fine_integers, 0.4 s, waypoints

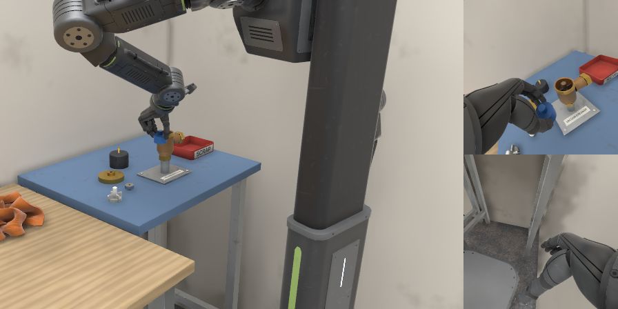R 106 -242 635, -7 36 -93, 98 -15 -13, 81, tips 13 -10 103, 18 89 104, 3 90 105, -11 90 102, -24 88 86. L 377 140 973, 6 -29 -95, -99 -17 -1, 30, tips 13 -17 104, 20 -60 105, 5 -61 105, -8 -36 47, -18 -35 43. Base. Camera -701 929 1402, 67 -66 -34, -69 -72 6
10603,-24214,63486,-21422,-18000,-2582,8060,1255,-1038,10328,1773,8902,10426,332,8964,10527,-1053,8993,10217,-2364,8787,8574,37731,14032,97261,22379,-18924,3470,3041,1265,-1739,10440,1979,-6020,10548,545,-6061,10513,-824,-3581,4666,-1834,-3450,4316,0,0,0

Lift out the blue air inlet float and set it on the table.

10574,-24236,63477,-21391,-18051,-2596,8060,1252,-1034,10329,1776,8898,10428,330,8961,10528,-1055,8989,10218,-2365,8784,8576,33644,18204,87091,21987,-19616,3174,1586,1368,-2867,10221,1889,-5305,10416,529,-5469,10310,-835,-3505,4706,-1803,-3453,4323,-35,-31,-4
